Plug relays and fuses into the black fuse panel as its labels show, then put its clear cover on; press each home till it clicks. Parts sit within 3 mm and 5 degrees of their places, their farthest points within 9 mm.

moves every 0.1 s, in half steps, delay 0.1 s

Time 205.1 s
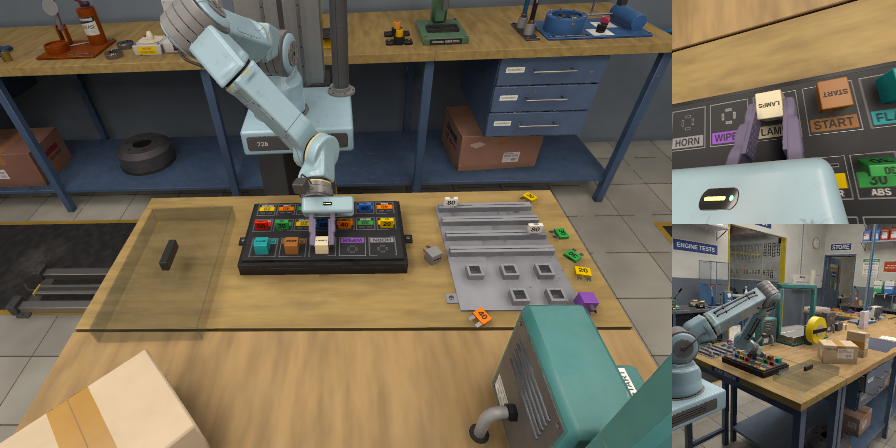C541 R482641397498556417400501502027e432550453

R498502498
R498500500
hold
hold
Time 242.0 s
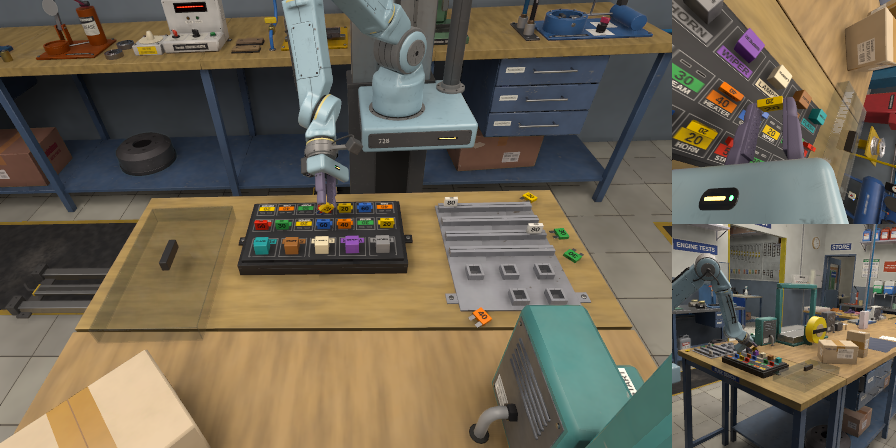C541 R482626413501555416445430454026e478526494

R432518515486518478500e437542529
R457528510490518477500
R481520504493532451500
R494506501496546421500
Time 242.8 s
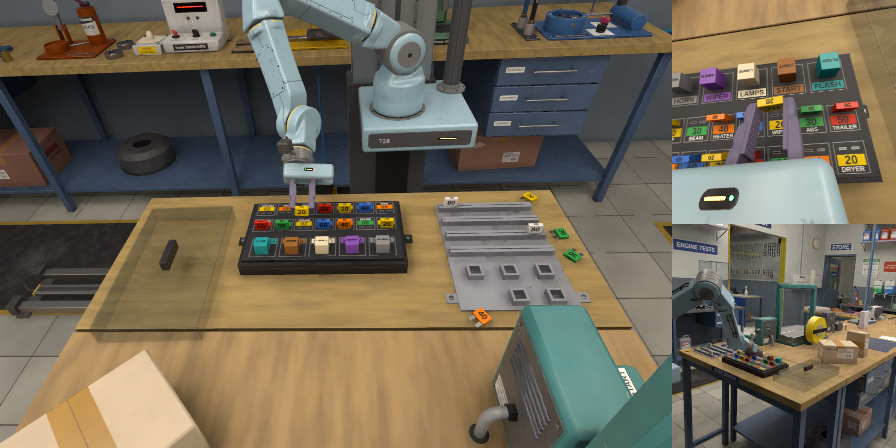C541 R471632415497548412400498502026e453547510

R502530500500500498500
hold
hold
hold
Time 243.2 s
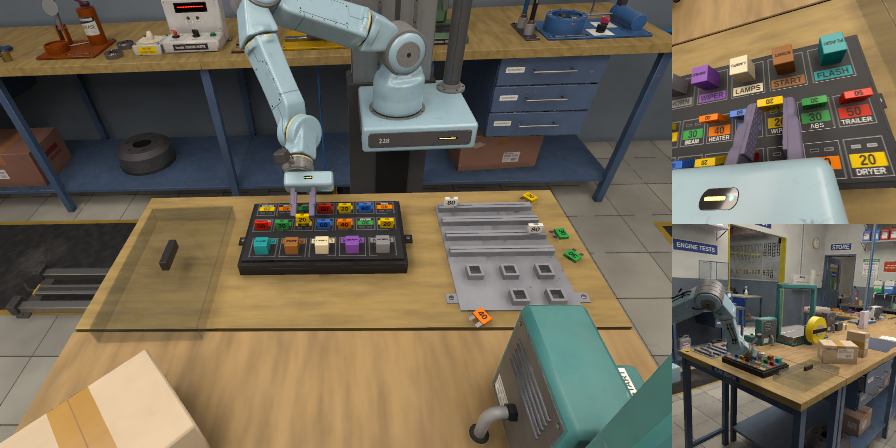C541 R471636415498548412400499502026e450552510

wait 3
R498502500
R498504502
R498506502
R498508500
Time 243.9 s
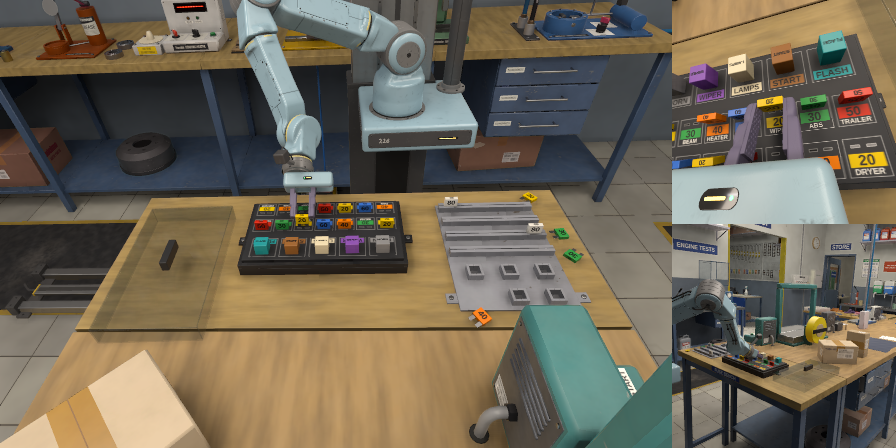C541 R471637415498548412400499502026e450552510

R500510500
R502510500
R500510500
R500512500
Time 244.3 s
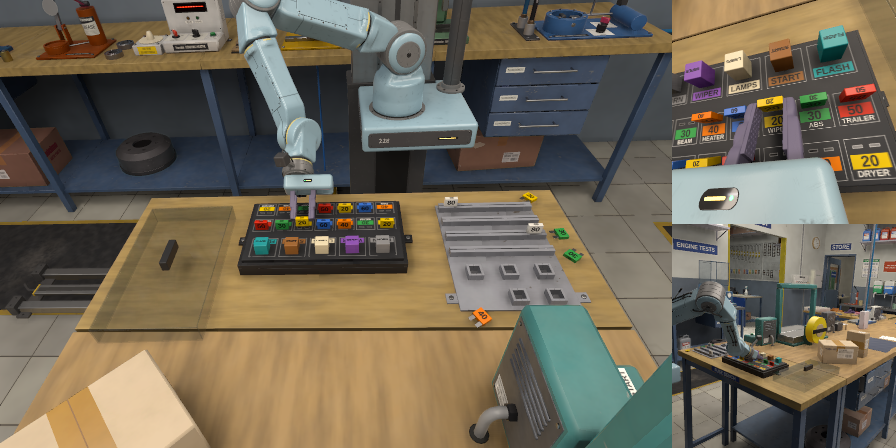C541 R471638415498548412400499502026e449554510

R500514500
R500514500
R500516500
R500520500
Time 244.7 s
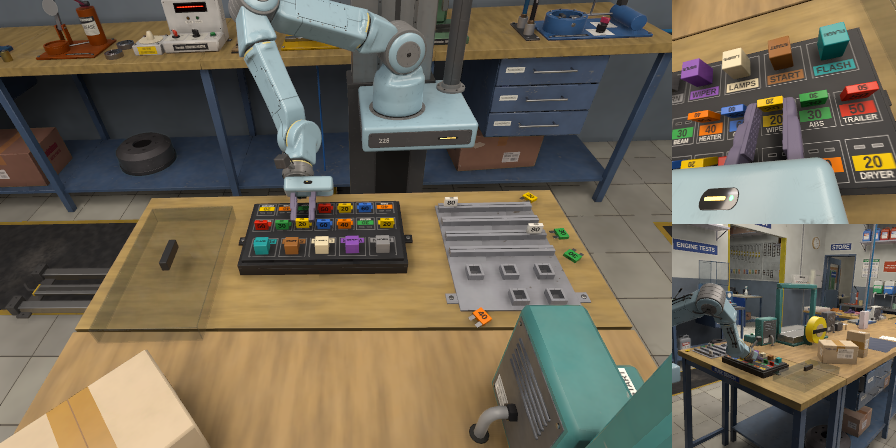C541 R471640415498547412400499502026e448556510

hold
R500514500
hold
hold
R500508500
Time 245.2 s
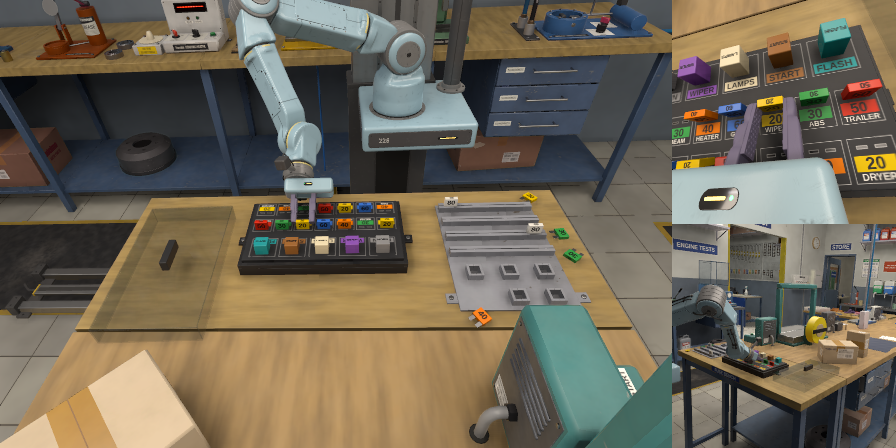C541 R471640415498546411400499502026e448557510

R500504500504500500510
R498504500502500500503
hold
R500498500502500500500
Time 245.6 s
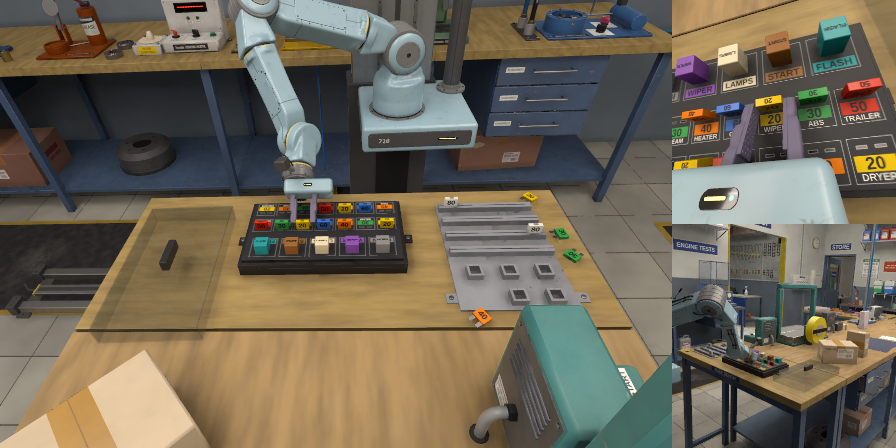C541 R470641415498547412400499502029e448557510

R500498500
hold
hold
hold
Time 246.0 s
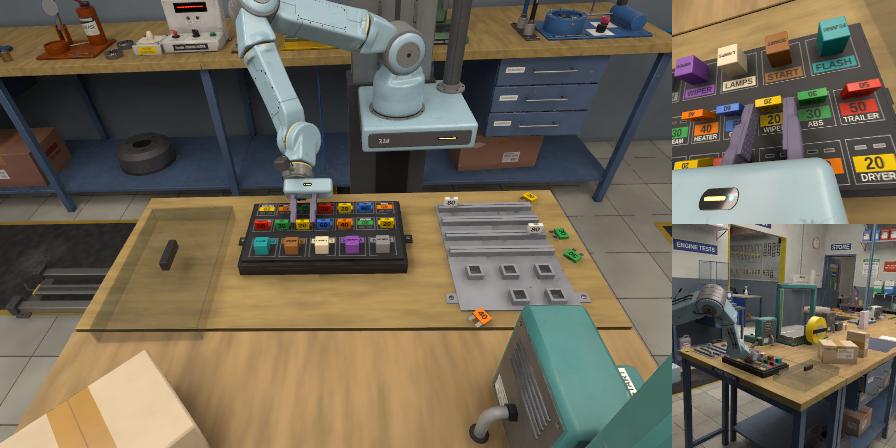C541 R470641415498548412400499502029e448556510

R500484500
R500468500
R502456500
R500456500499496506505
R498472500502478540500e532450487
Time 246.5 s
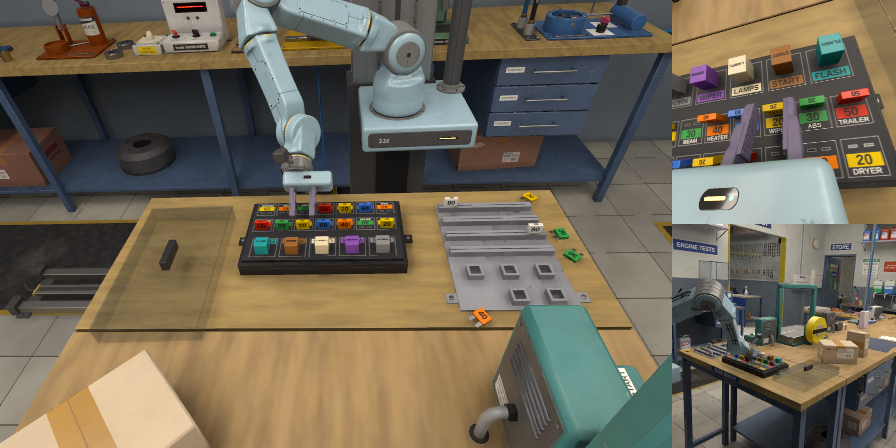C541 R471633415498548412400499502030e451549512

R498490500502458577500e546446463
R502500498502448593500e551450451
R500500500502448595500
R498500500502450593500
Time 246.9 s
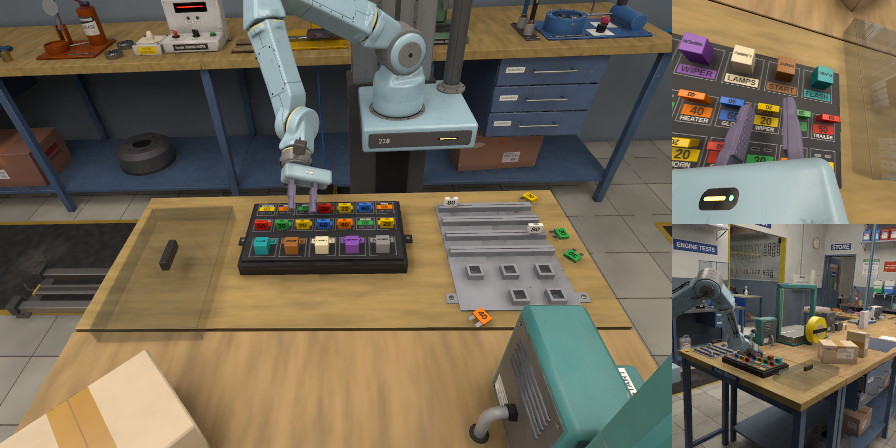C541 R471631415498548412420446472034e462538503

R500500500502450593500
R500500500502450593500e556470450
R500500500502450593500
R500500500502448593500
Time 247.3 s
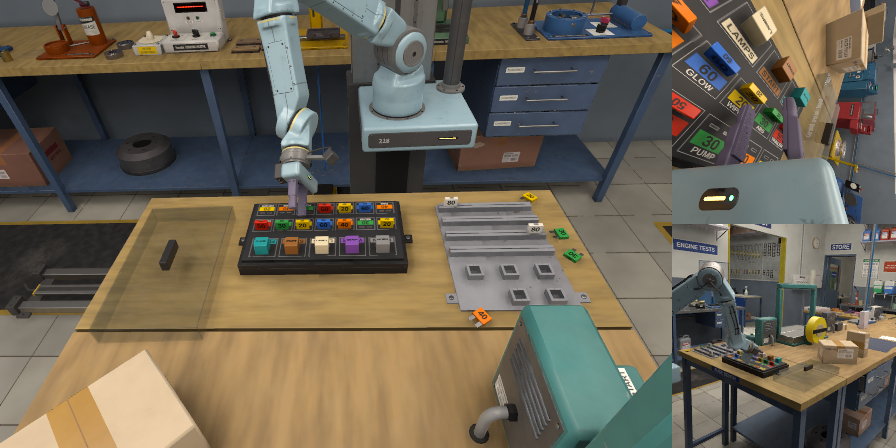C541 R471631415498547412490412453034e473532492

R498500502502448593500
R498500500502450593500
R500500498502450595500e555492454
R500500500502448595500
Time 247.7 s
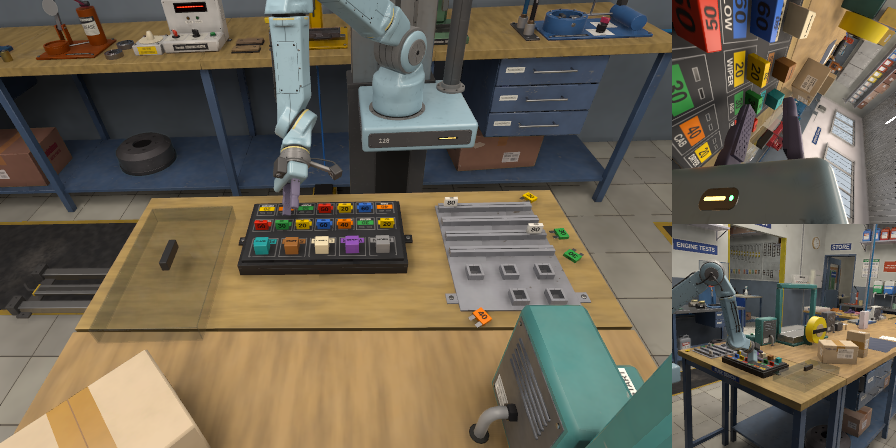C541 R470631415498548412566434463034e484530483

R500500500502450593500
R500500500502450595500
R504500498503450587500
R516498498508456557500
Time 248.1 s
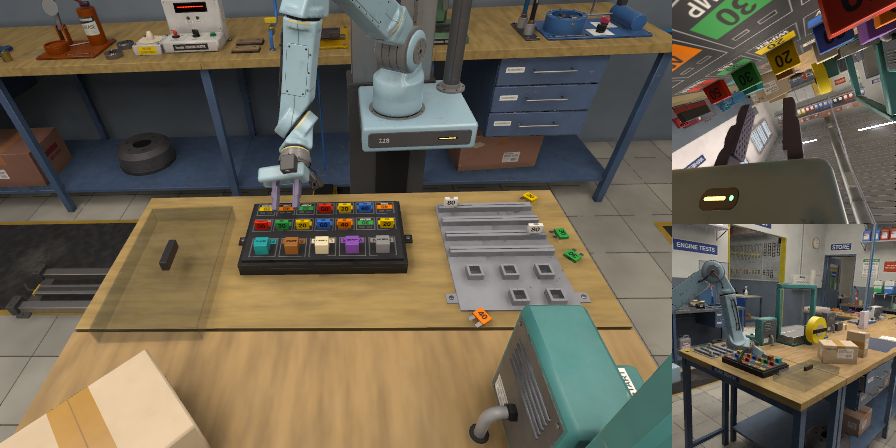C541 R471631415498548412600497496034e494530475

R535496496516468524500
R559496492519470510500e547480493
R582500489519468506500
R590502487518468504500
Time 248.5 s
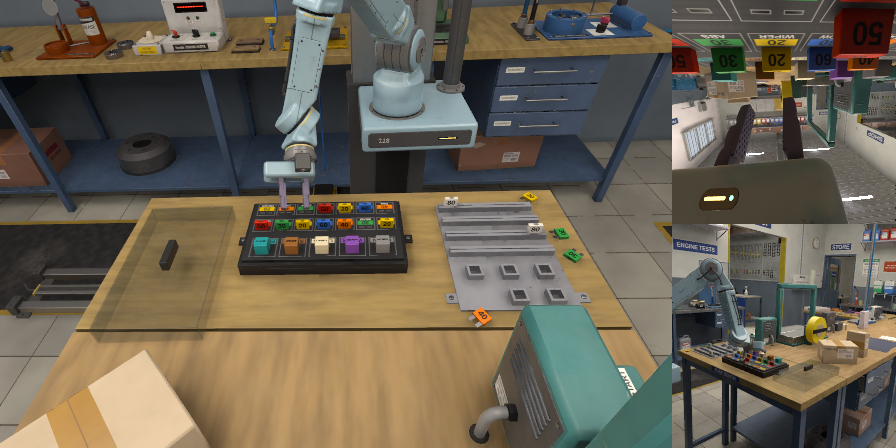C541 R481630414511558419596516525034e504526473

R587502491516468504500
R590502489514466505500
R590502487514466505500
R590502489512464505500
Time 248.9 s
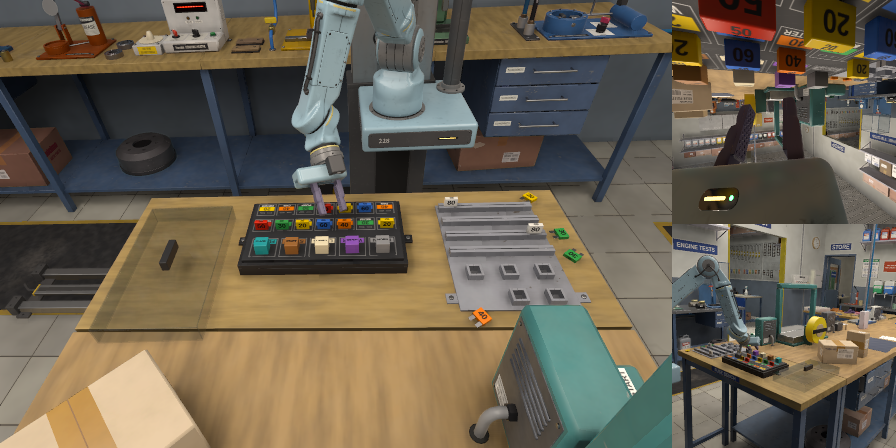C541 R501631411527567431586515549034e513523472

R590504489510464505500e543500489
R588504489510464505500e544502487
R588504489508464505500e542504486
R590504489506464505500
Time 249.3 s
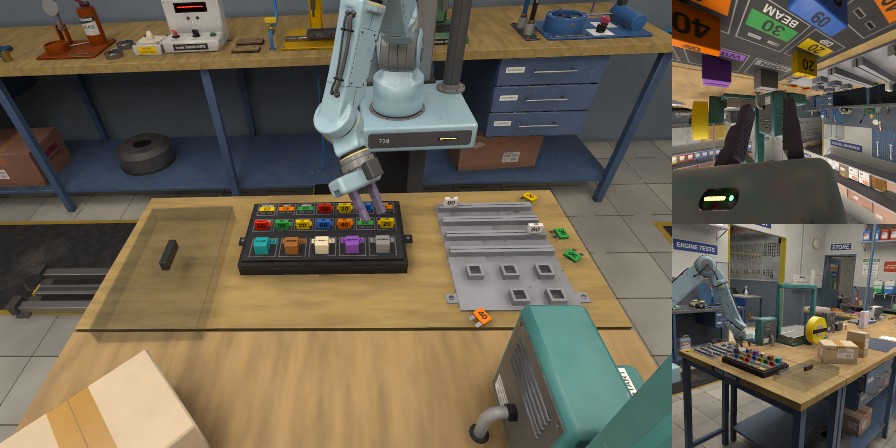C541 R520631409541573446568514572034e522523470

R590506487506464505500
R590508487506462505500
R590510489505464507500
R592512490503464506500
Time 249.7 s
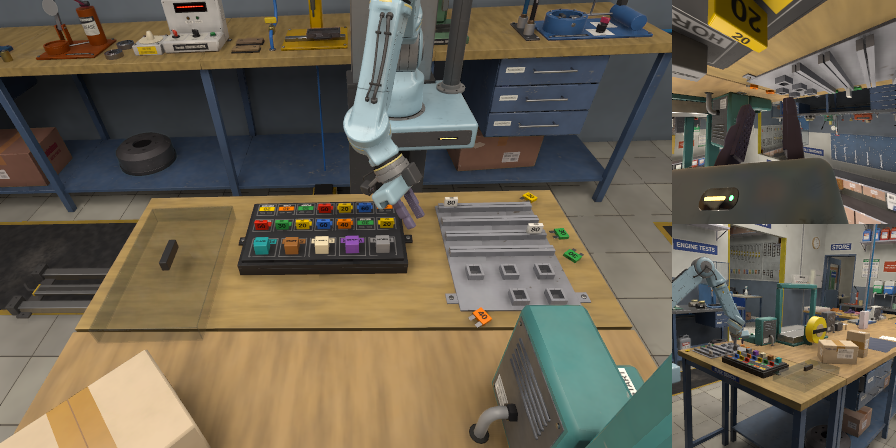C541 R540633406551577463545513588034e532526466

R590512489503464506500
R588512489503464508500
R590510489503462508500
R592512490503462508500
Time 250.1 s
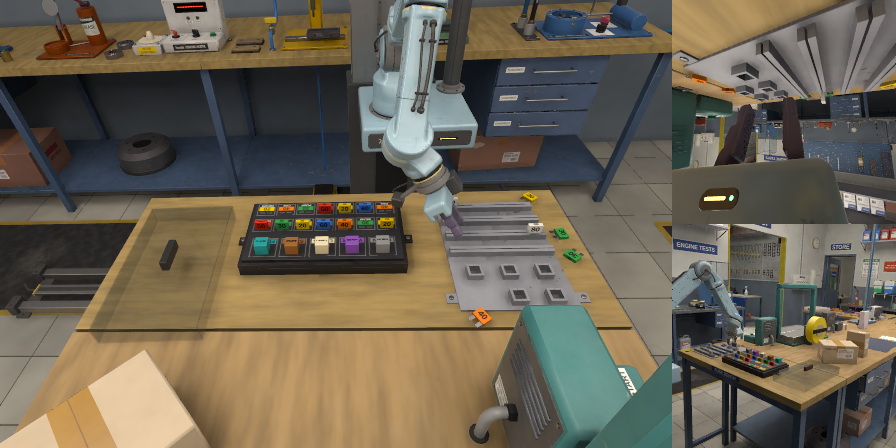C541 R560636404555581479518513598034e543530462

R588514487503464508500
R590514489503464508500
R590514489503464508500
R590514487505464507500
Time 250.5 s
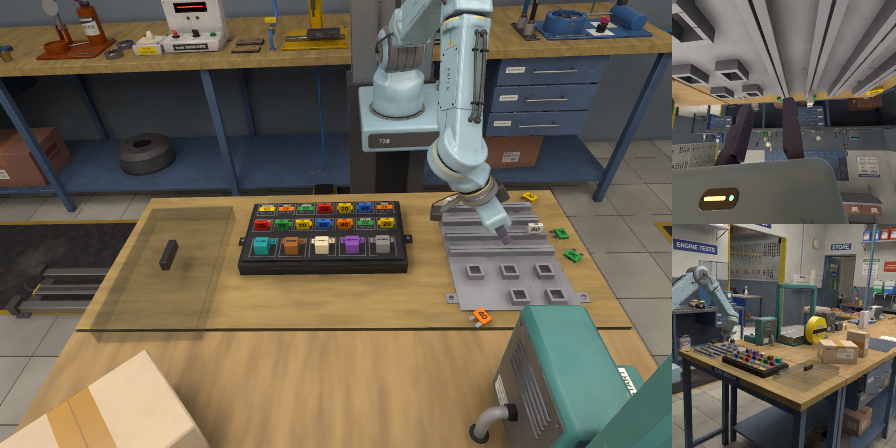C541 R580638402553585497489510599034e556537459

R590514487505464507500
R590516489505464507500
R587516491506464505500
R565520491506466503500
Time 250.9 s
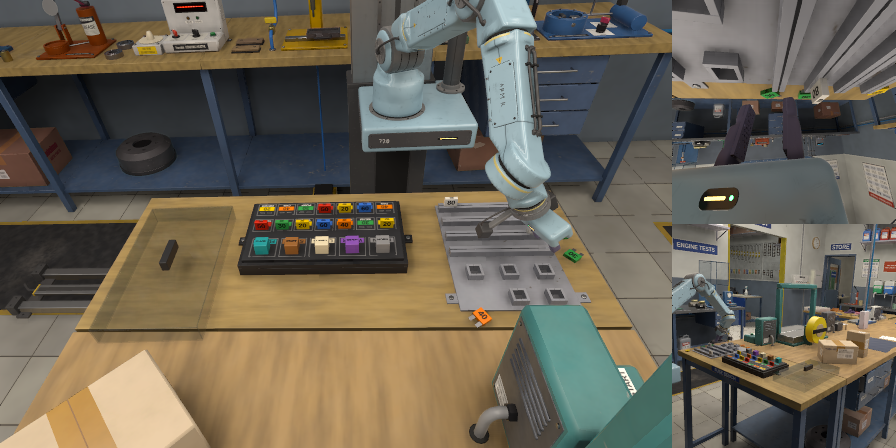C541 R600642399546587514462505592034e568549455

R543522494506468503500
R520516498504480500500
R506510499
R498504500
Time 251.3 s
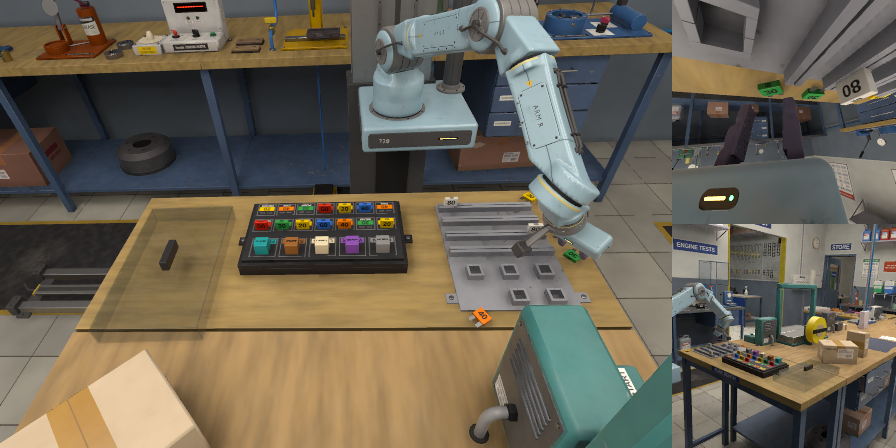C541 R608646398541587526445501583034e572558452

hold
hold
hold
hold
R504510502500500502500
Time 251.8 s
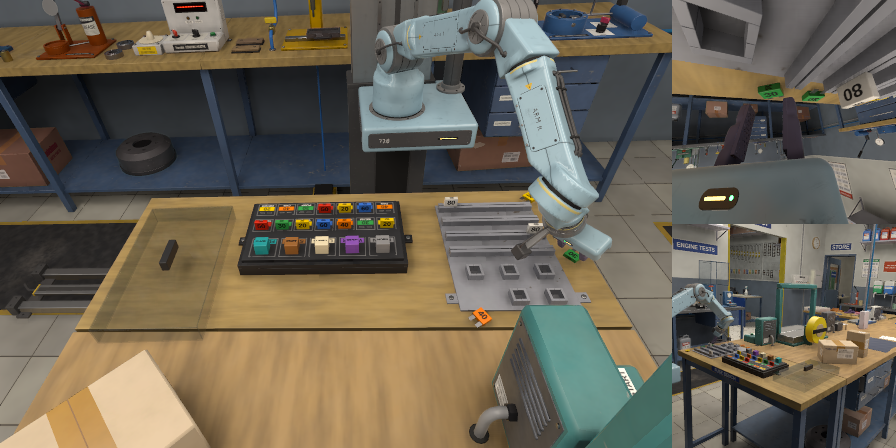C541 R608646398542587526445502584034e571558452

R507520507498498502500
R509524507
R506518505
R504512502
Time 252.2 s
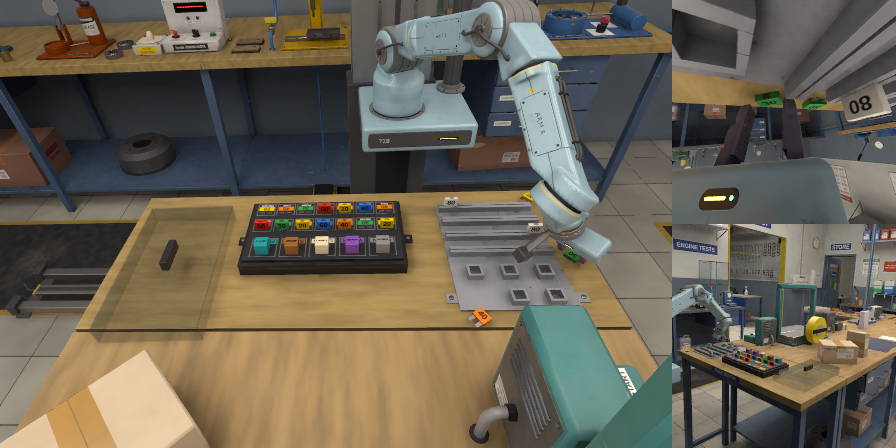C541 R610650399541588525444502583034e573560452

R504508500
hold
hold
R500500500500500500482
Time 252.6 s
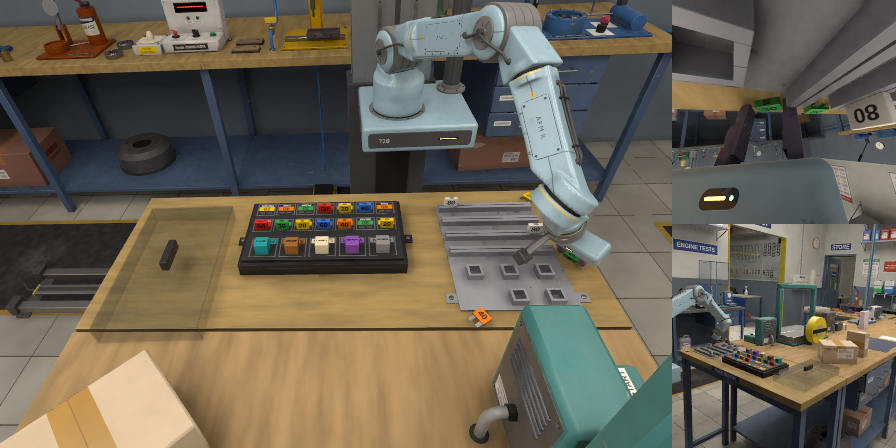C541 R610651400541588525444502583034e574560452

hold
hold
hold
hold
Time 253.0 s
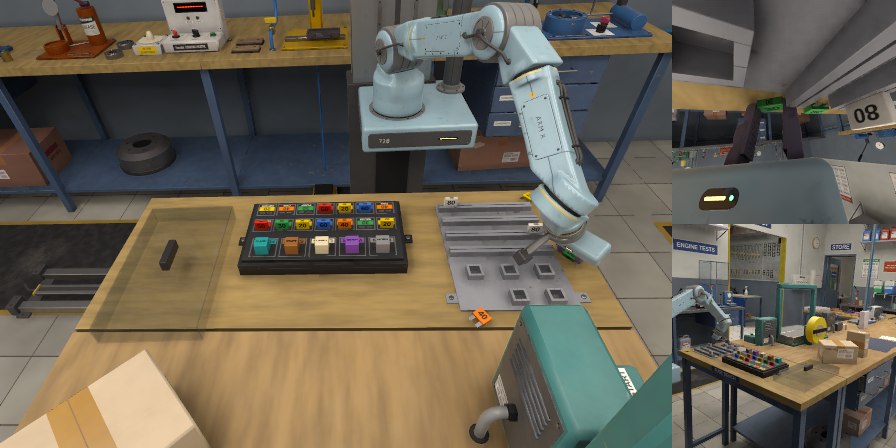C541 R610651400541588525444502583026e574561452

hold
R500474500
R498452502498500500500
R488454503490498497500
R475470505483494492500
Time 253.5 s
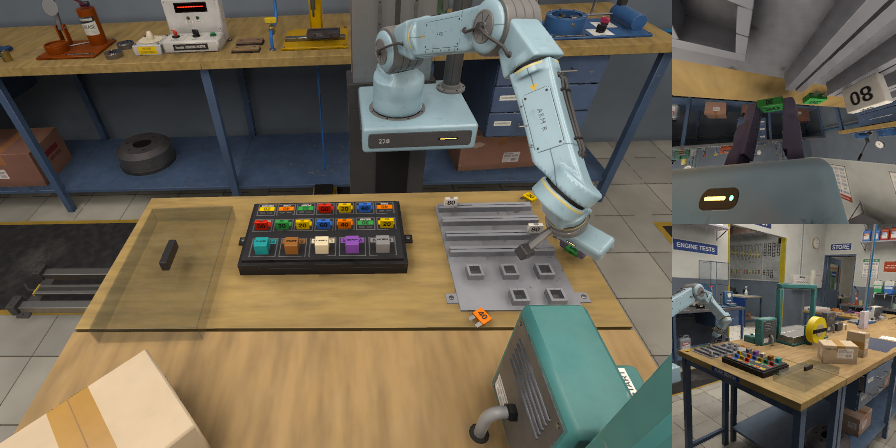C541 R610645400541588524444504583026e573554454

R455480505475492487500
R437482507467490484500
R431484509465490486500
R430486511465490490500
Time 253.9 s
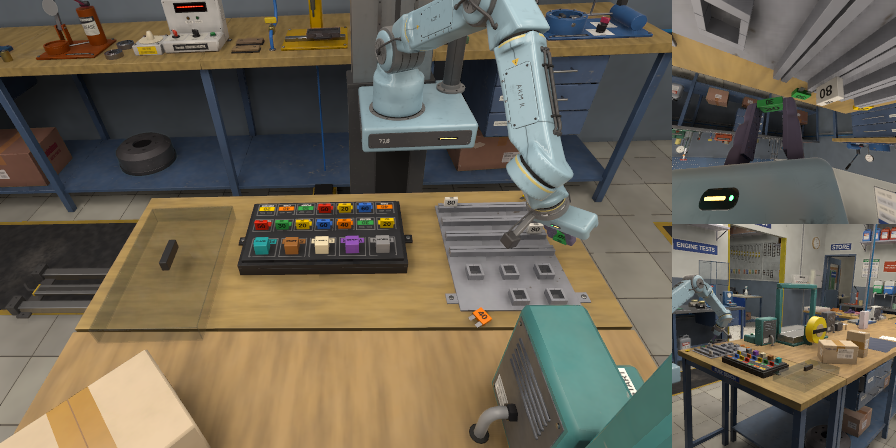C541 R599641401548587508441526576026e564541458

R430486511465490492500
R431486509465490492500
R431486509464490496500
R432488511466490498500
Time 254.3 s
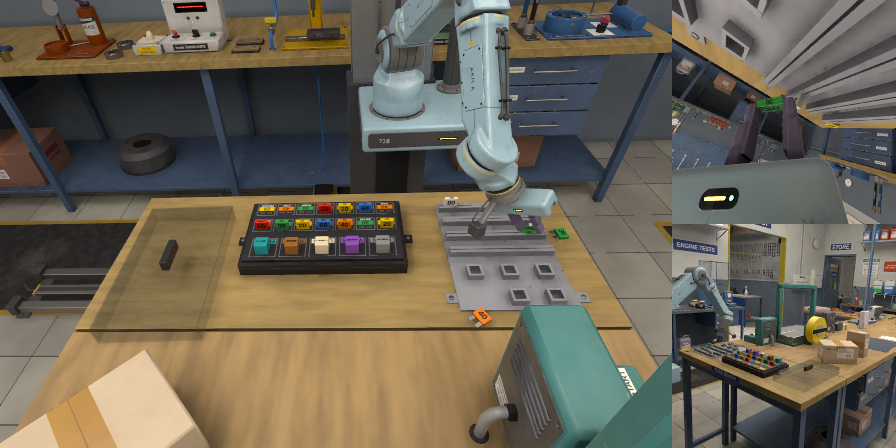C541 R583637403553584488438548562026e550531462

R434488511466490502500e424472516
R433488509463490504500e426474518
R435488507465492506500e446478518
R437490507467492511500e472480519
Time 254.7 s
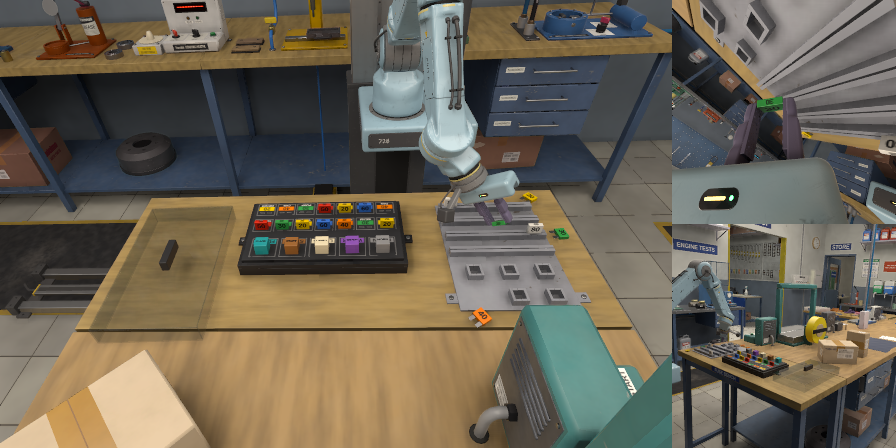C541 R568635405553579470433561543026e535526466

R433490509466492515500e486480521
R435488509466494517500e492482519
R431488509468494521500
R433490509469496523500
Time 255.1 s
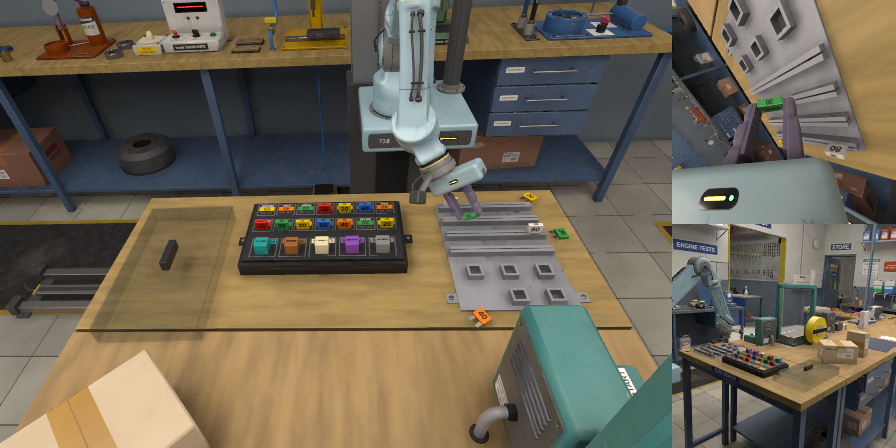C541 R554632407546575452425561525026e533522470

R431490509469496523500
R433490509471496525500
R433492509473498527500
R433492509475500528500
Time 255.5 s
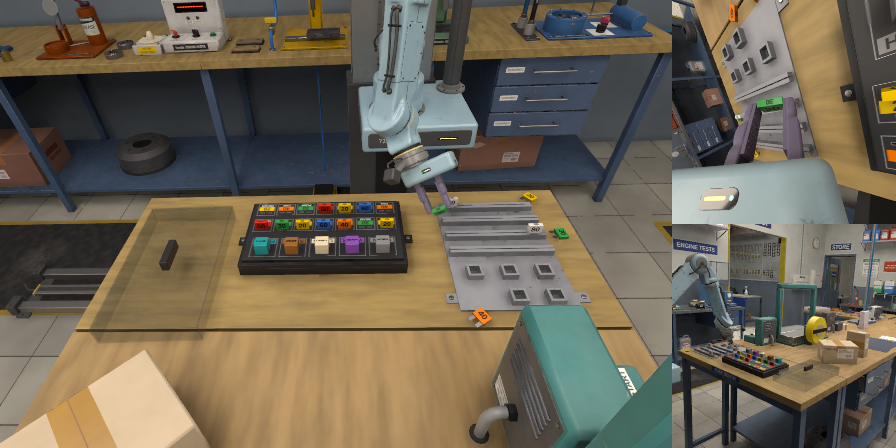C541 R539630409534570437414550510026e534520472

R431492509475500530500
R431492509477500530500
R433496509477502530500
R433500509477502530500
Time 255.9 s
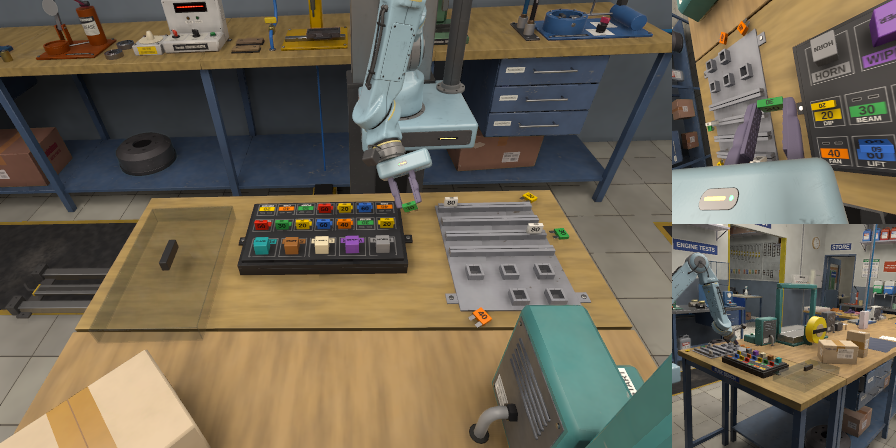C541 R523628412519563425405532503026e535521470

R431504509479502532500
R433504509481502532500
R447508506481502528500
R463514504483504524500
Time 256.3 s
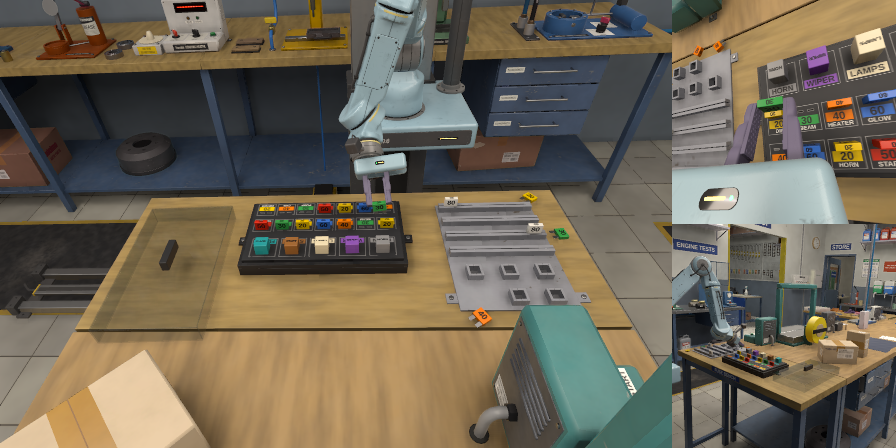C541 R509629414504553415400508501026e533527465

R482528502490502515500
R494540501
R498532500
R500514500
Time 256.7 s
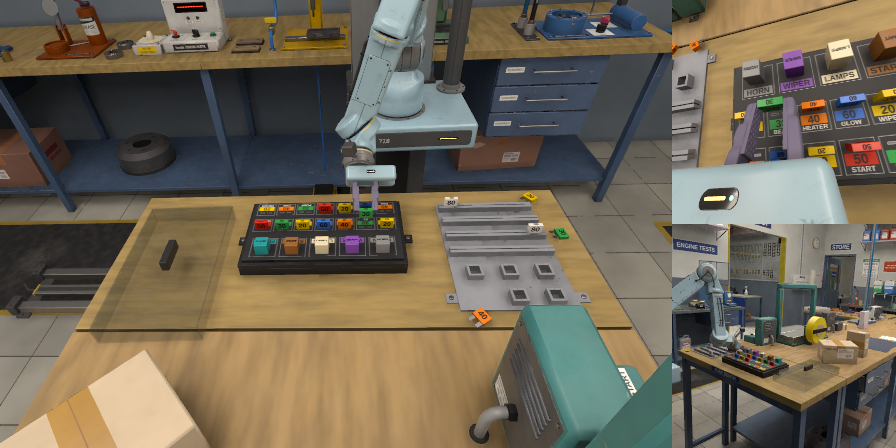C541 R505636414498548412400499502026e532535459

R502502500
hold
hold
hold
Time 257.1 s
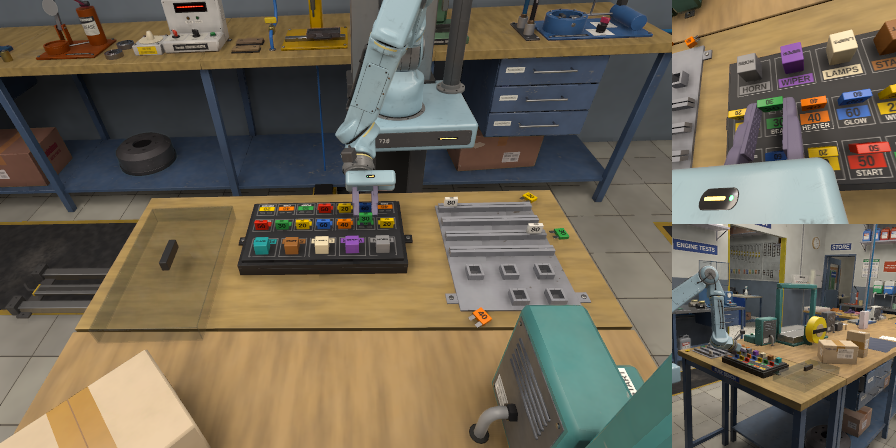C541 R505637414498548412400500502026e532535458

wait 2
R500502502
R500506502
R500508500
R500508498
R500510500
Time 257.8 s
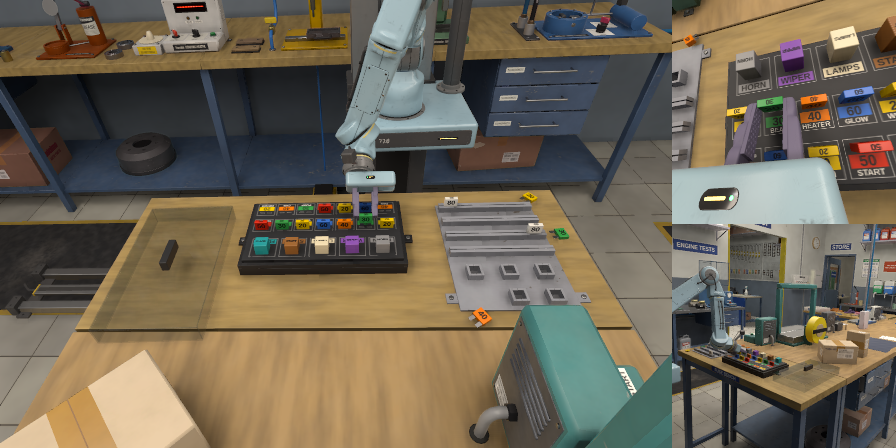C541 R505638414499548412400500502026e531536457

R500510500
R500512500
R500512500
R500514500
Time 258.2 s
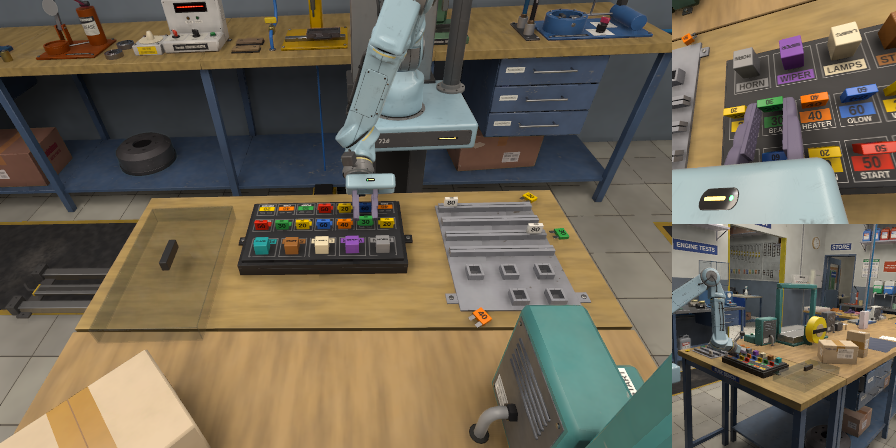C541 R505639414499547412400500502026e531538456

R500516500
R500518500
R500520500
hold
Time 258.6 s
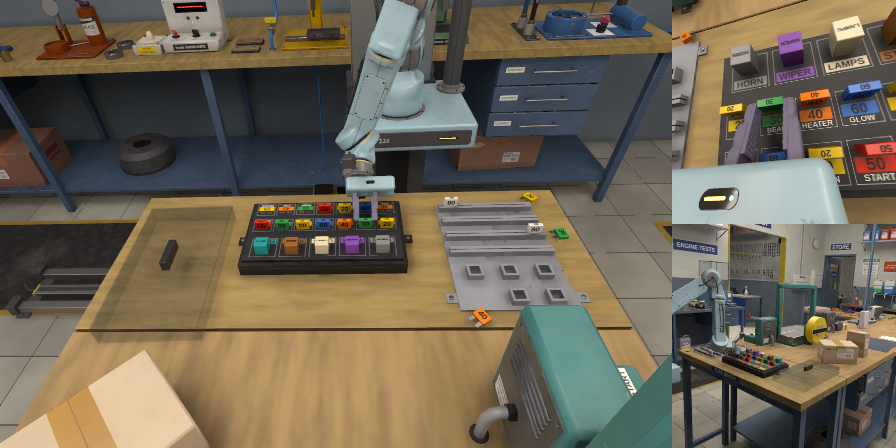C541 R505641414499546411400500501026e530540455

hold
R500508500504502500500
R500504500504502500510
R500502500504500500503
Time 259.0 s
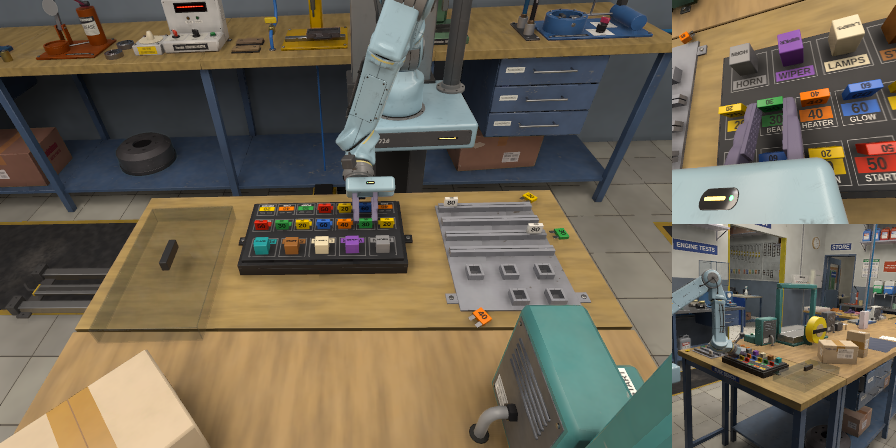C541 R505641414498547412400500502027e530539455

R500502500502500500500
hold
hold
hold
R500474500
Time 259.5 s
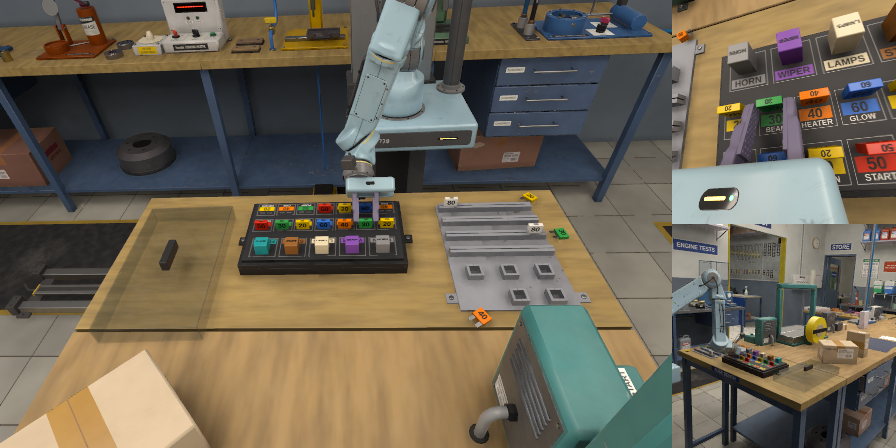C541 R505641414498548412400500502029e531539455

R502452498502500498500
R513458491507508489500
R526478479514514477505
R548488463517516474500
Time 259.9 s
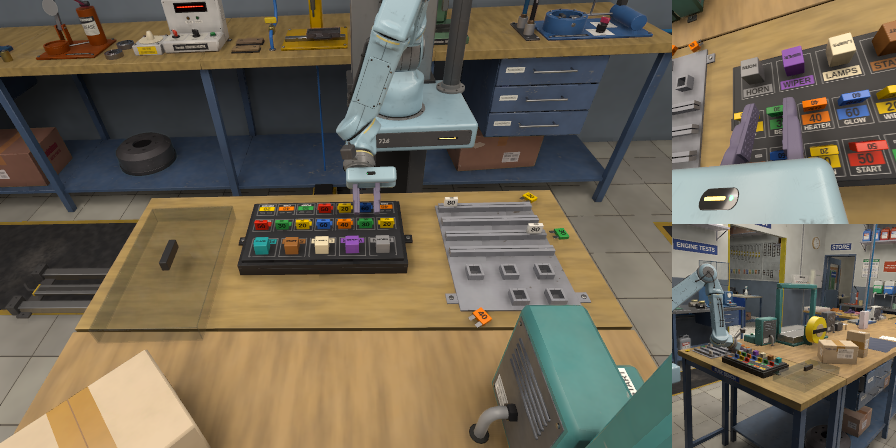C541 R507634413498551414400506506029e535530462

R565492453517518472500
R576496446519518472500
R574500445519516472500
R574504446519516472500e512494505
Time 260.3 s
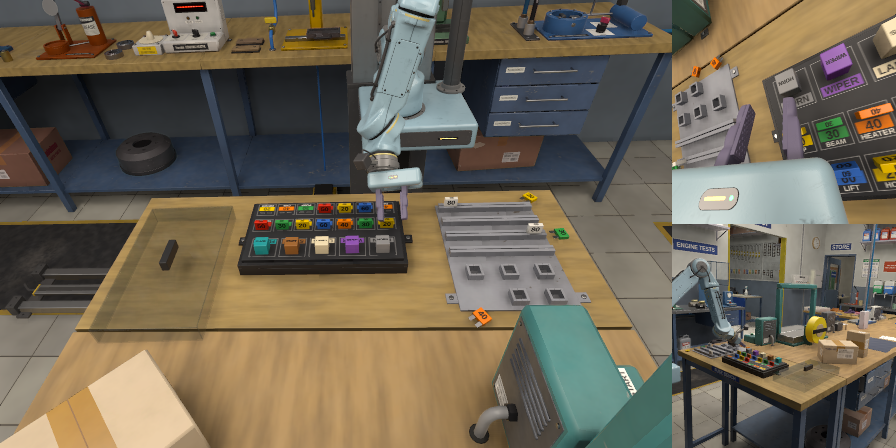C541 R521632402500563422405525521034e543525466

R574510445521516472500e498502498
R574512445521514472500
R574512445523514472500
R574514445523512472500
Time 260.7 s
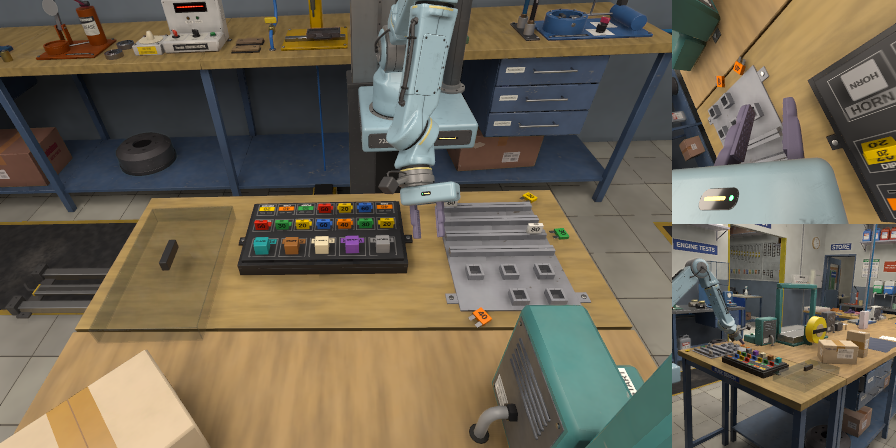C541 R538634390506574433416540536034e542527464

R572514445523512472500
R572516445523512472500
R574514446523512472500
R574516445523510474500
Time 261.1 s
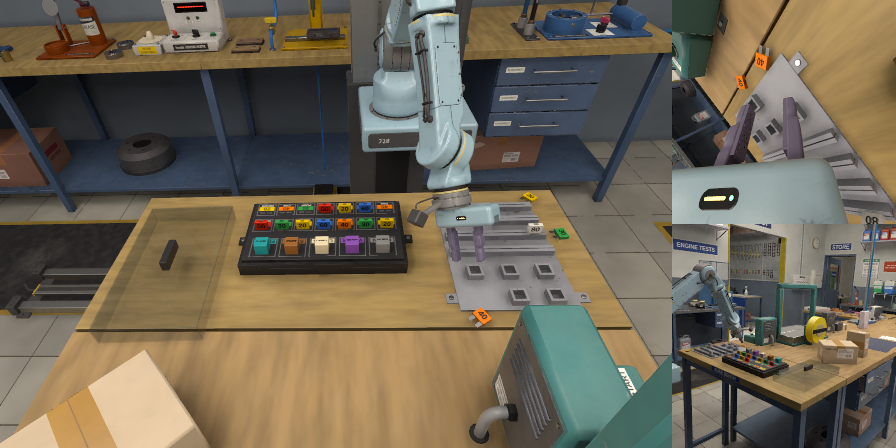C541 R554637378517582445429548552034e531537457

R572516445525510474500
R572518445525510472500e491582455
R572520449525510472500e509588455
R558526462527510475500e508586463
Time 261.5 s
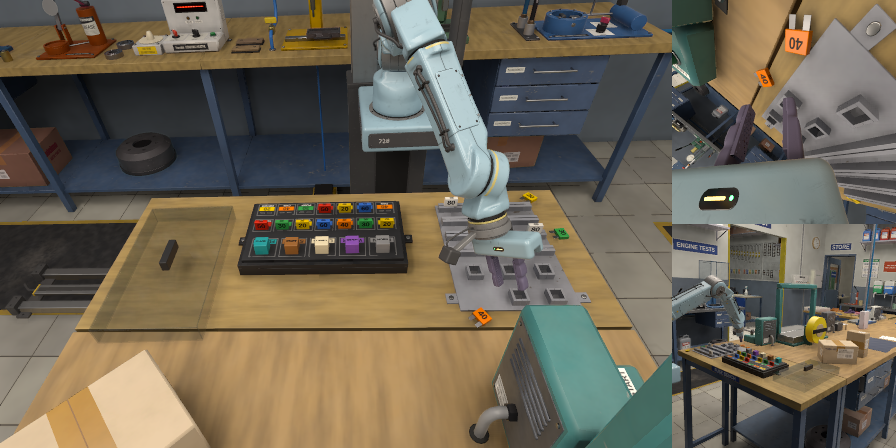C541 R570640365530586460444550566034e528554448

R537526474527516477500e505576472
R515516488531546473500e510540485
R504506496537578470500e518504498
R500498500540592468500
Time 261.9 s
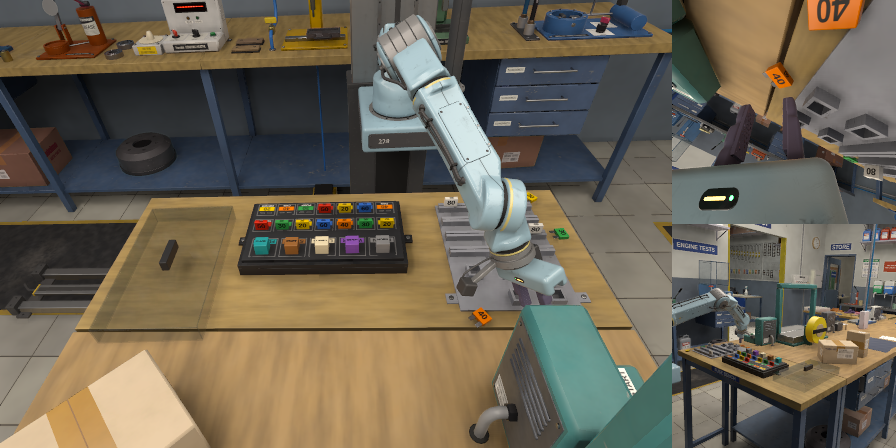C541 R577645361539587471475541588034e531564444

R500500500540592468500
R498502500541594470500
R500500500539586472500
R502502500524554482500
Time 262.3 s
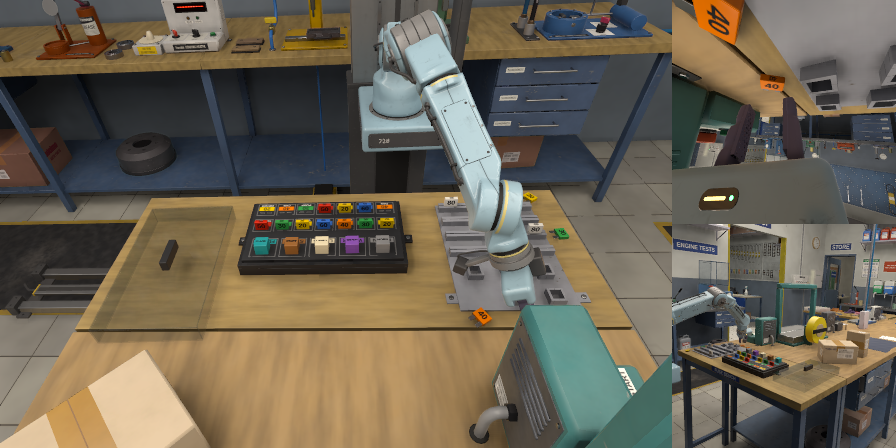C541 R577645361539587470546509588034e536562444

R500508500509518495500
R500508500
hold
hold
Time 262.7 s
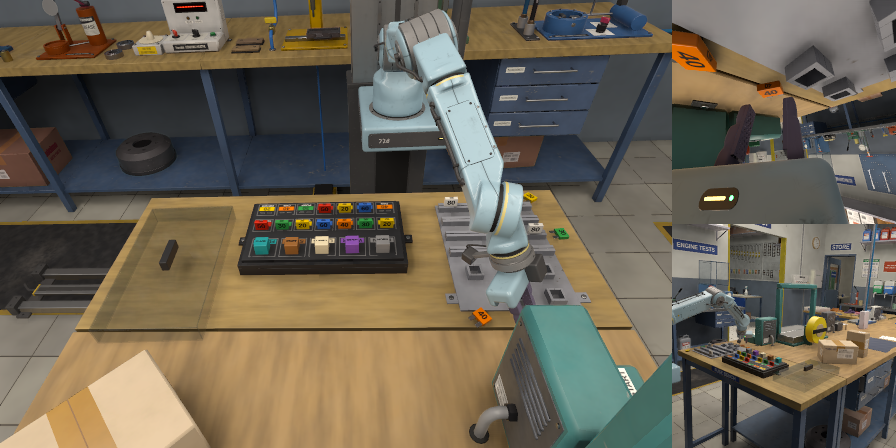C541 R577646361540587471560500580034e537562444

hold
hold
R504510498
R508520497
R509524495
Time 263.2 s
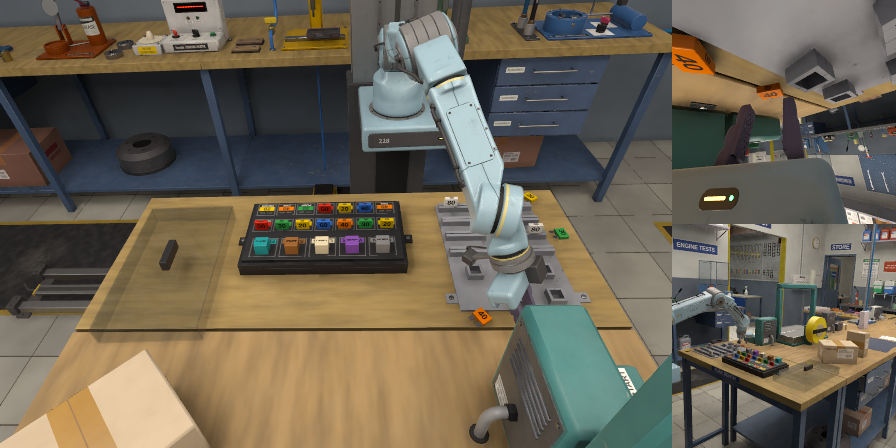C541 R578648360539587471559500580034e537564444

R507518495
R504514496
R504510498
hold
